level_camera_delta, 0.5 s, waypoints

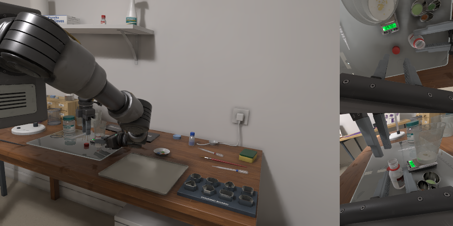R -328 408 1087, -91 20 37, 38 0 93, 29. L -393 365 1089, 0 100 0, 67 0 -74, 34. Base. Camera 1209, 1 22 97, 100 -6 0

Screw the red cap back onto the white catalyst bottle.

R500502500500501499495 L500525500500500500500 B500500499
